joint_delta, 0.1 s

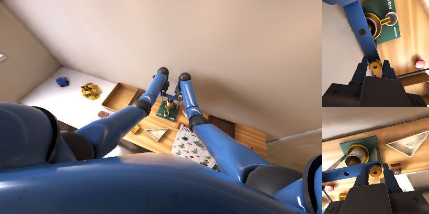R joints -16 36 62 0 -98 30, 623 -65 229, 0 0 -100, -25 -97 0, 37. L joints -13 43 49 0 -92 -119, 656 81 224, 0 0 -100, -74 68 0, 37. Torso joints 833. Base. Camera 97 10 962, 49 8 -87, 15 -99 0

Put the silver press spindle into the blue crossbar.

R505480586498457494500 L500499516500486500500 B500500500
